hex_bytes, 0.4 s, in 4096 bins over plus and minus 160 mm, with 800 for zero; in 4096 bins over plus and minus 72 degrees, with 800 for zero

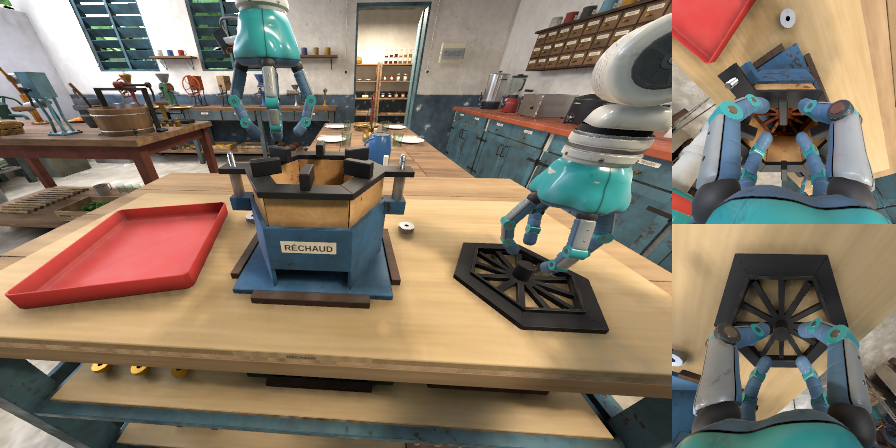R 285 196 247, 0 100 0, -30 0 -95, 46, tips 0 -30 123, 29 0 123, 0 30 123, -30 0 123. L -87 54 357, -1 100 0, -20 0 98, 45, tips 0 29 123, 30 0 123, 0 -29 123, -30 0 123. Base. Head 6 32. Camera 270, 0 52 85, 100 0 0

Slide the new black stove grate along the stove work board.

7F67F9897800800800ACB8008297F27C58007F38007BF7F48398007F37FC801805800800800A48800800800800800800800800800800800800800800800800800
